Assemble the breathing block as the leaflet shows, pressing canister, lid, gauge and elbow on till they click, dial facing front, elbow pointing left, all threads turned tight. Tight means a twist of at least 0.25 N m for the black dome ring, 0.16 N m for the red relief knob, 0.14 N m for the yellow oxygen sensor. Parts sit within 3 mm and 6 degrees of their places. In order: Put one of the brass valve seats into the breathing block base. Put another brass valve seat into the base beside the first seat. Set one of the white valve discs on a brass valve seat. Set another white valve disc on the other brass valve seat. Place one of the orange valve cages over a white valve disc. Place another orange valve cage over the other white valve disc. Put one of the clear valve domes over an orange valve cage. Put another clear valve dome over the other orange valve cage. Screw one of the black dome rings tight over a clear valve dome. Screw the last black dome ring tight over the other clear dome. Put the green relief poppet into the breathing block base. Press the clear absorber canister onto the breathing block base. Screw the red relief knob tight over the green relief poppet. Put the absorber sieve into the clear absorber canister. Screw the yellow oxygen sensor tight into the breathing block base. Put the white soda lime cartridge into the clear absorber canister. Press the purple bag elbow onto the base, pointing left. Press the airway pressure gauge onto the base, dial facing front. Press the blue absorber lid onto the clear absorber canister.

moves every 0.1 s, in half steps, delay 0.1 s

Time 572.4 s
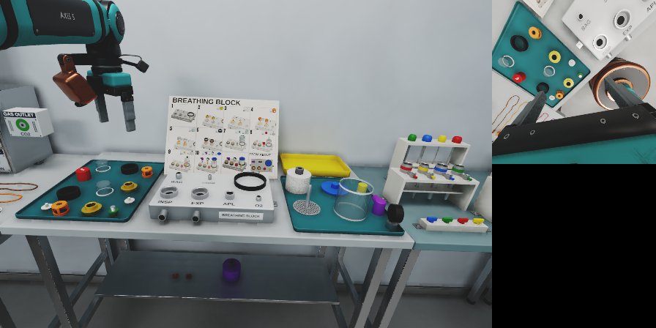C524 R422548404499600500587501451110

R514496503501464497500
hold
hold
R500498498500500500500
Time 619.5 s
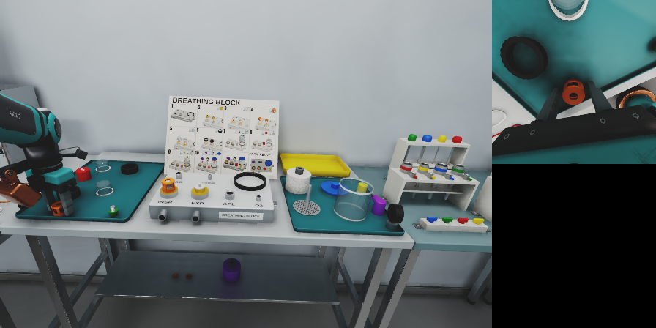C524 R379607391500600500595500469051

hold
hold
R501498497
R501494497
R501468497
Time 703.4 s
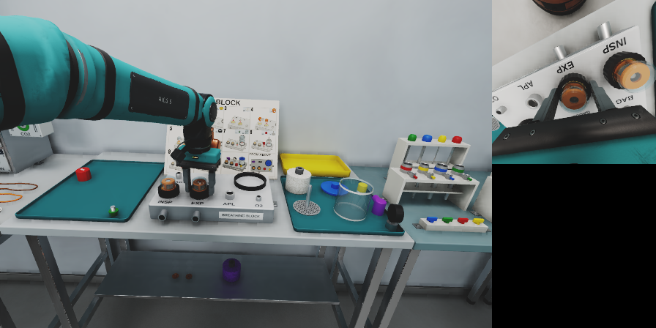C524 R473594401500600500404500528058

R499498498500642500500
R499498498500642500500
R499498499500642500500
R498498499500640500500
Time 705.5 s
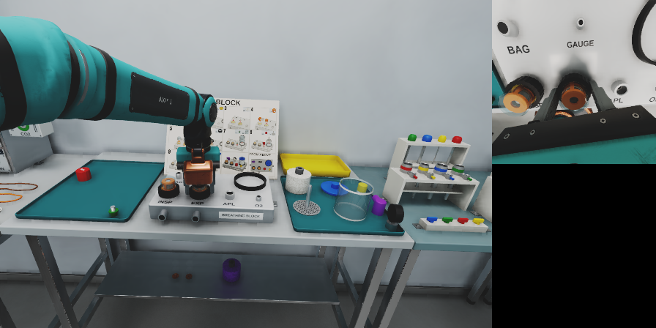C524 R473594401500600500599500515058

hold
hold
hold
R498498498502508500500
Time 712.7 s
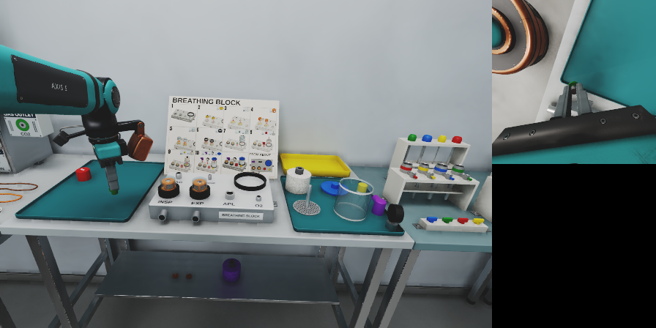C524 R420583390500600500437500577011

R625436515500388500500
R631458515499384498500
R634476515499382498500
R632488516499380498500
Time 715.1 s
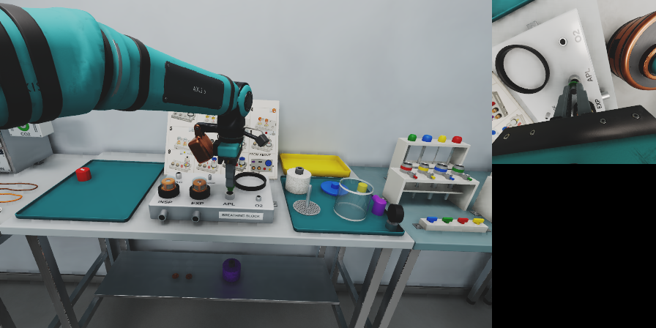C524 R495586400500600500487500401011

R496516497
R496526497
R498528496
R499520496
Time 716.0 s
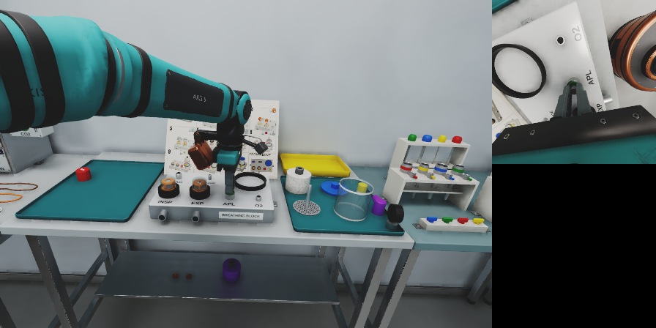C524 R494591400500600500487500401011

R498500498500500500540
R498496498500500500540
R500496498500500500540
R500496498500500500540
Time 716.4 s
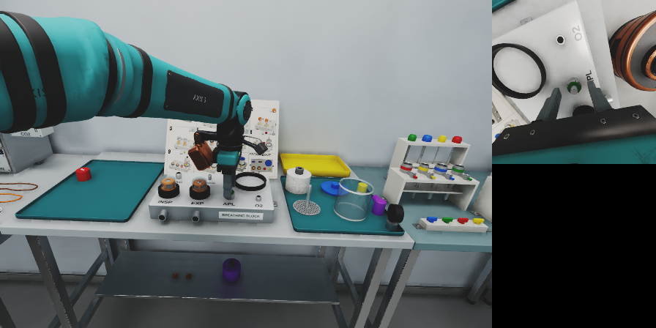C524 R494591400500600500487500401059

R500498498500500500529
hold
hold
hold
R499480496
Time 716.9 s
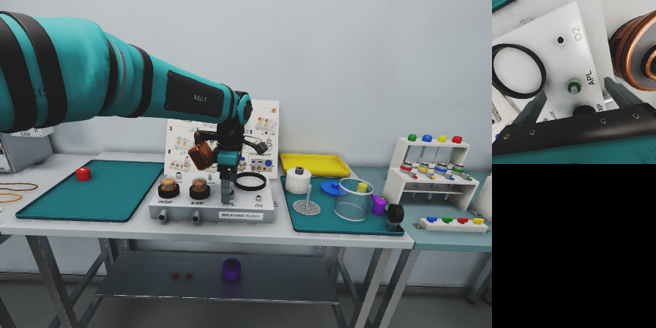C524 R494591400500600500487500401110

R500448498
R502408498
R508374501
R527360507
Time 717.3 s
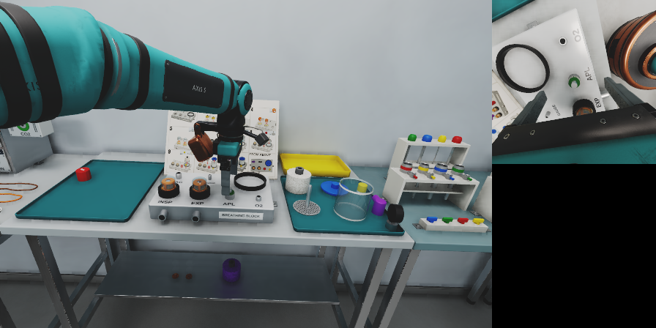C524 R495583400500600500487500401110

R557364517
R590386529
R620414539
R641442545
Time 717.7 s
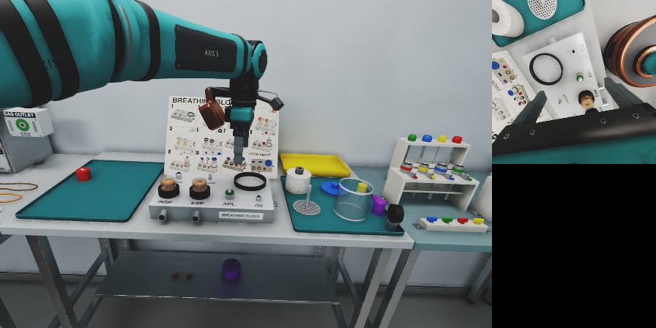C524 R504562403500600500488500401110

R651466547
R655482549
R655492549
R653496549
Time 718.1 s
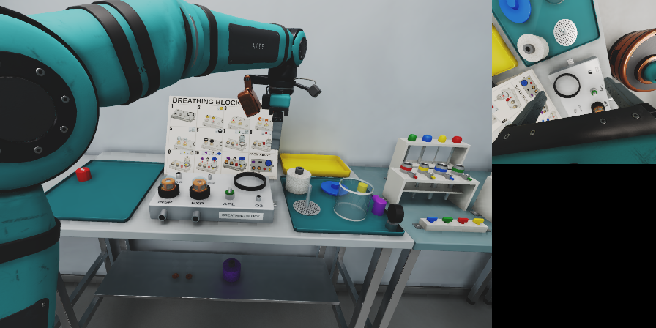C524 R528556411499600500488500401110

R647498546
R628500540
R601500530
R567500520
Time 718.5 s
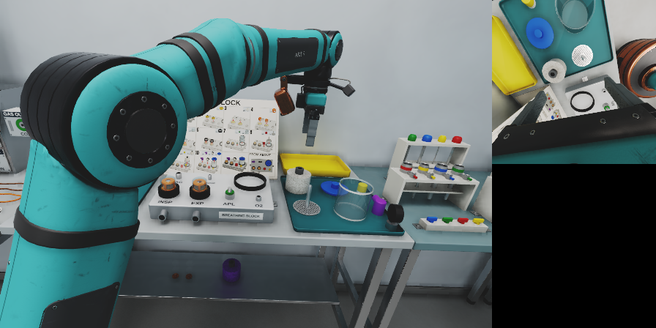C524 R551556419499600500488499401110

R536498510
hold
hold
hold
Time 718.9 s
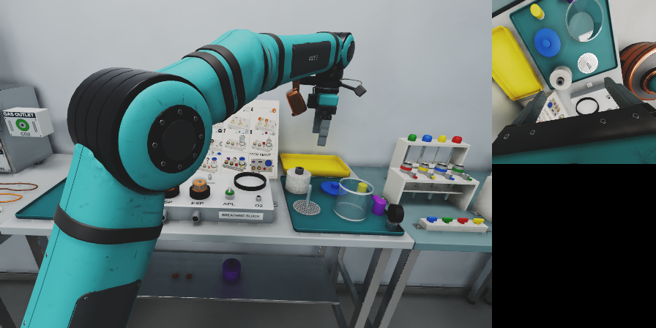C524 R557556421500600500487500401110

hold
R524496481502496500500
R550498465502494500500
R586502443502490500500
R605512430500486500500
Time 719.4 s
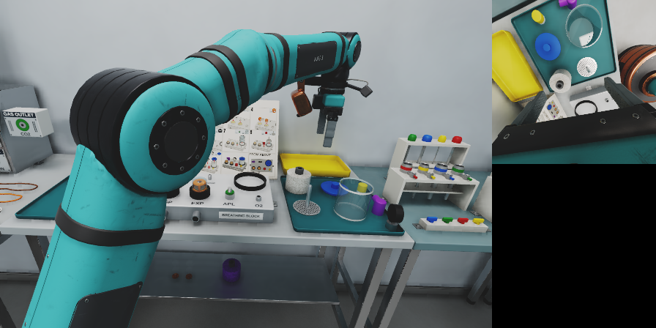C524 R562556418500600500490500401110

R611538427500486498500
R603564432500486498500
R579590447
R555604462500494500500
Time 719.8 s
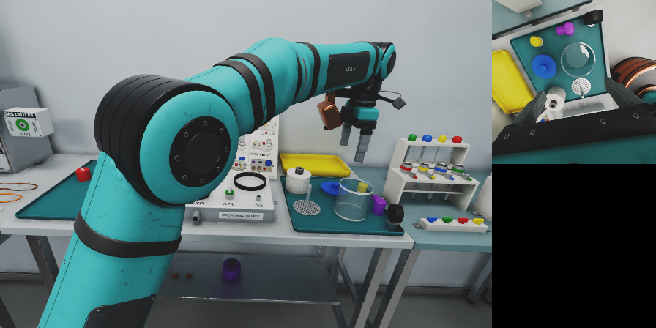C524 R579563408500600500497500400110

R529594477
R514574488
R504544492
hold
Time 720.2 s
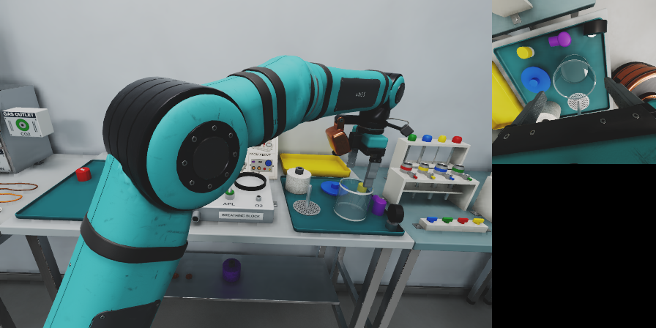C524 R585578404500600500499500400110

hold
hold
hold
R498512498
R498526498
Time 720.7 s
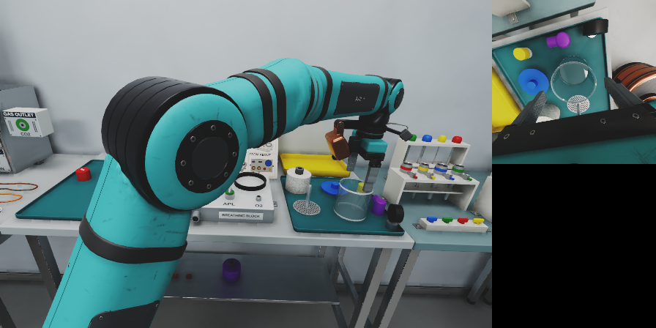C524 R585580404500600500499500400110

R498540498500498500500
R500544498
R500544498
R500538498
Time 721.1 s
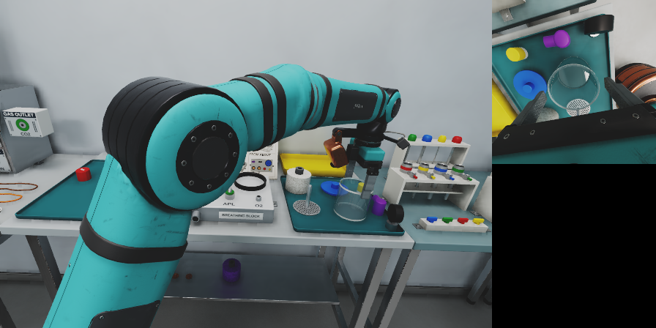C524 R585587404500600500500500400110

R498526498
hold
hold
hold
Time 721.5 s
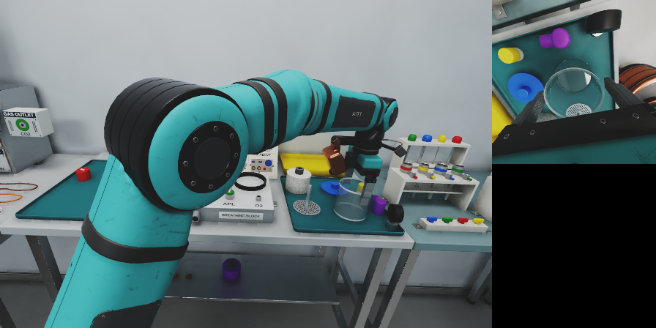C524 R585591404500600500500500400110

hold
R498496498500500500460
R498496498500500500460
R498496498500500500460
R500498498500500500490
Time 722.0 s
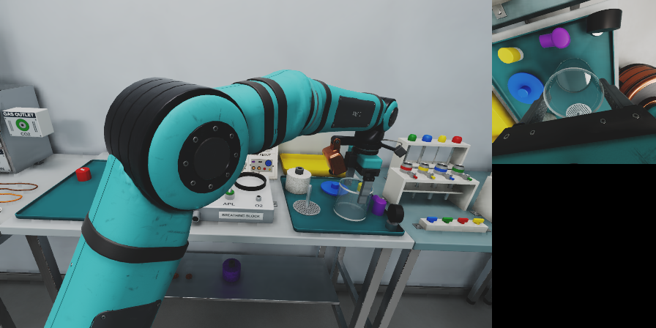C524 R585591404500600500500500400091

R498482498500500500490
R498452498500500500490
R486416500
R468384504500496498500
R438378512500492498500
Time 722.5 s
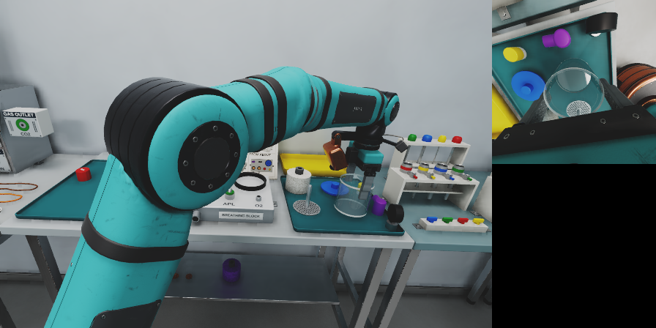C524 R585586404500600500500500400091

R408390520500486500500
R380414529500482500500
R363440532500480500500
R352464536500480500500
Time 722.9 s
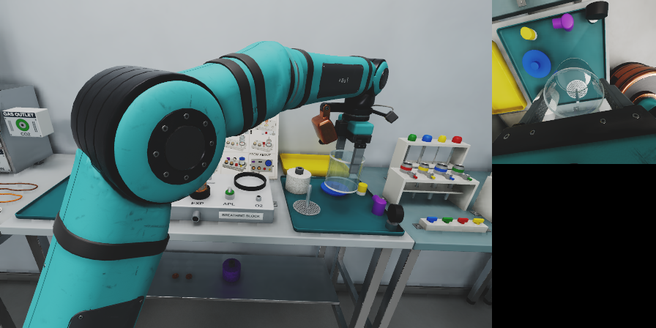C524 R572568407500600500506500400091

R348480535500478500500
R347490537500478502500
R347494536502478502500
R347496536502478502500
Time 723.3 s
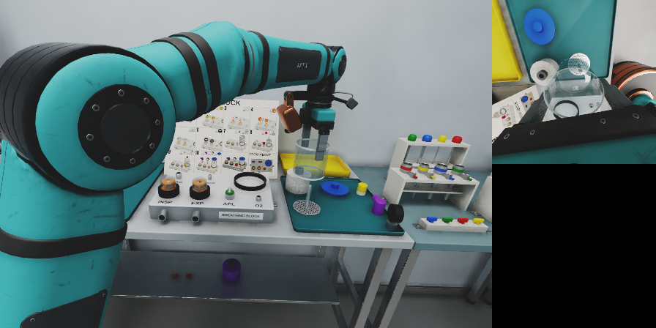C524 R548564413501600500518499402091

R347502535502478500500
R352512534500480500500
R365528531500480500500
R392542523499484502500
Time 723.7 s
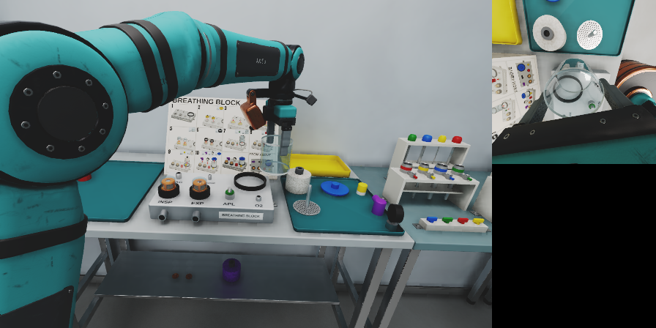C524 R524565419501600500530500404091

R427550516
R461542507
R482526502502498501500
hold
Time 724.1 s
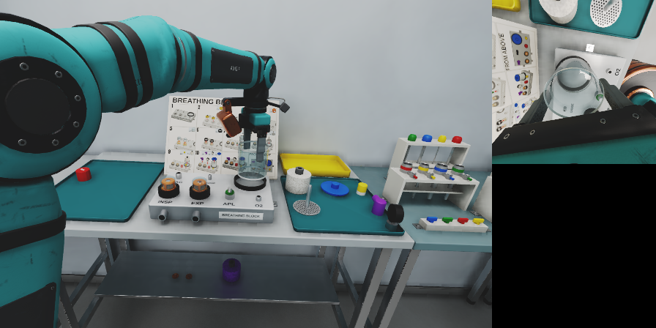C524 R510573423500600500536500407091

hold
hold
hold
R501506498
R501516498
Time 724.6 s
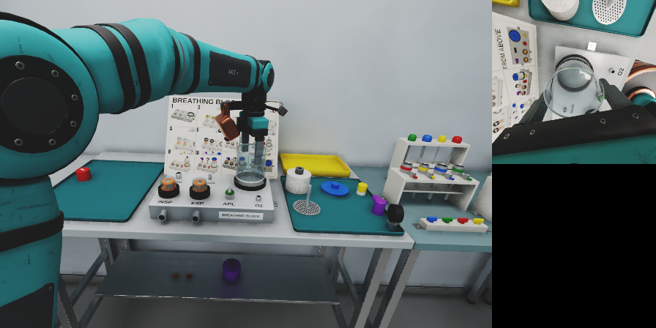C524 R509574423500600500537500407091

R499524497
R499528497
R499528497
R499528497
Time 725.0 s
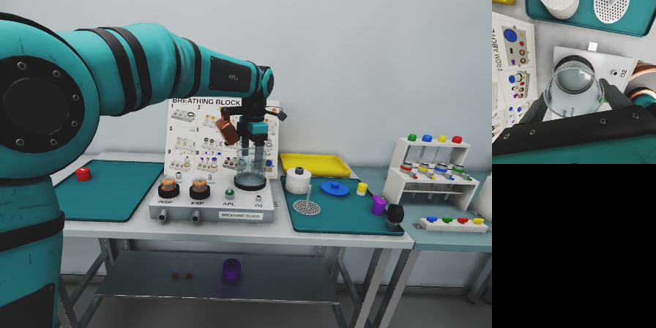C524 R509578423500600500537500407091

R498526499500500500500
R498532499
hold
R498528499
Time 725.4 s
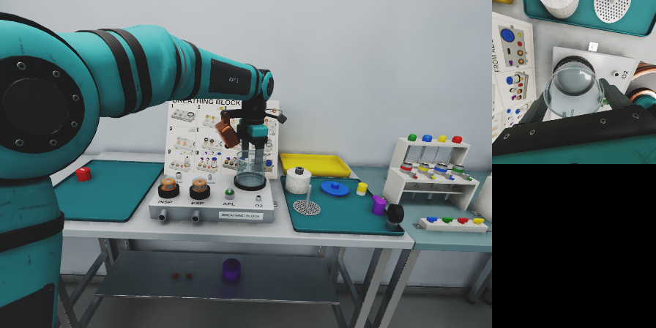C524 R509580423500600501536500407091

R498512499
R498496499
R498492499
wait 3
R498492499500500500515
hold
R499494497
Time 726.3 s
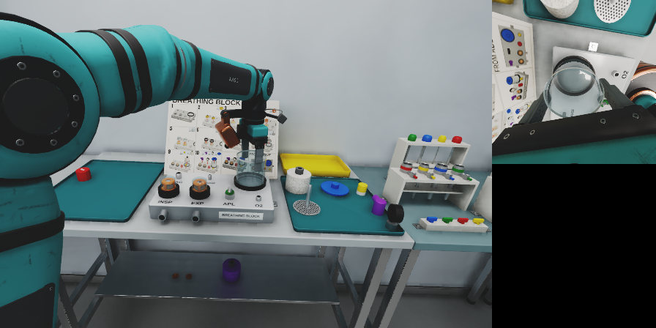C524 R509580423500600501536500407102

hold
R500492496
R499464497
R494434498
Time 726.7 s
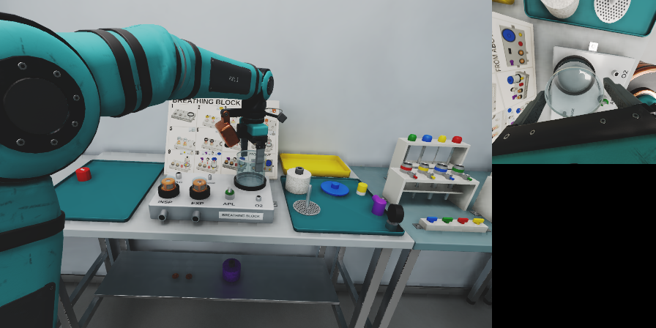C524 R509579423500600500537500407106

R472414500500496500500
R443414503500490500500
R399436510500484500500
R365460514500478500500
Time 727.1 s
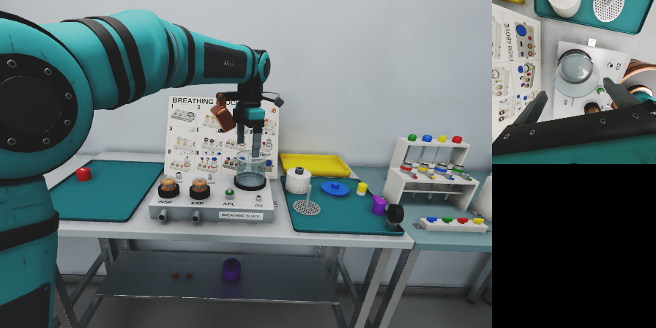C524 R504567424500600500539500408106

R342482516500476500500
R332492518500474500500
R329494517500472500500
R327496517500472500500
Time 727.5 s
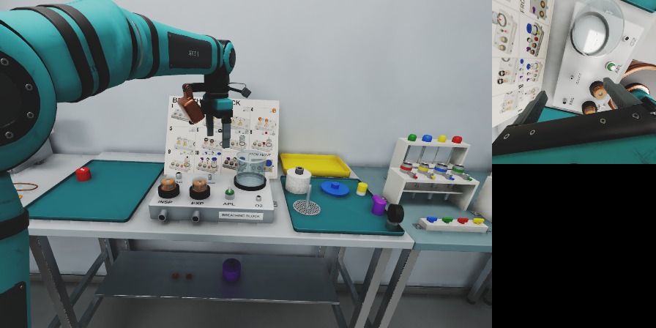C524 R480564427501600500551500414106

R328498516499472502500
R329500517499472502500
R328498518500472503500
R327498518502472501500
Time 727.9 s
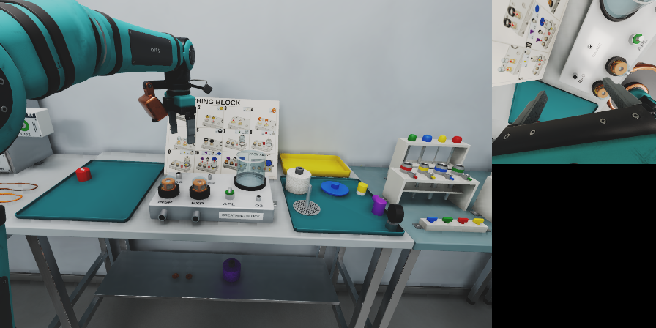C524 R453563430501600499564499423106

R327498517502472501500
R327498516501474501500
R327500516500474503500
R327498518500472503500
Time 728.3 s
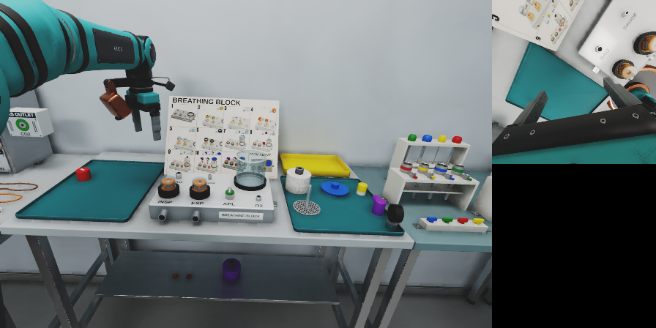C524 R425563433501600500575499434106

R328498518500472500500
R327498517500472500500
R327500517500472500500
R331500518501472502500
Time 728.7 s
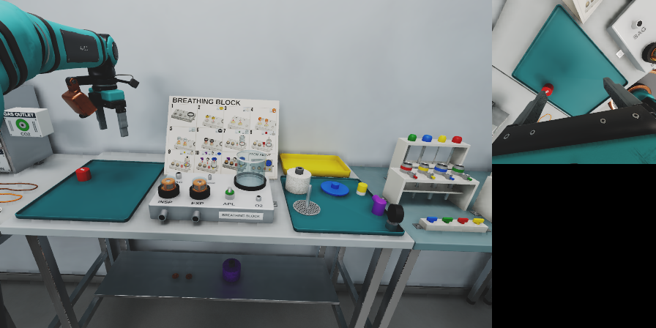C524 R398563436501600500584499446106

R343508517501474502500
R361522514501478502500
R397560510499484503500
R430598507499490503500
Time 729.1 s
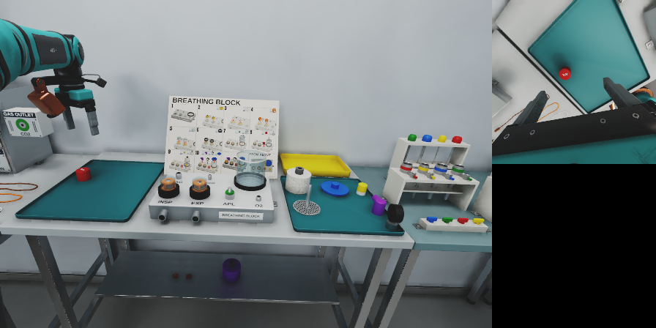C524 R373565439501600500591499458106

R464630503
R485638500
R495620498
R501592497
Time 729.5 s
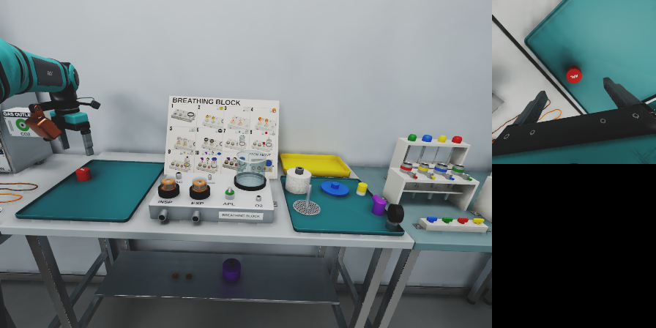C524 R366585440500600500592500461106

R501556497
hold
hold
hold
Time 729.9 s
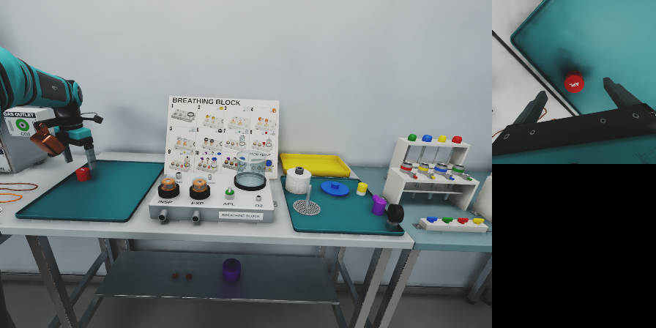C524 R366595440500600500592500461106

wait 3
R502498499
hold
hold
R502512499502498499460
R502526499502498499460
R502538499500500500461
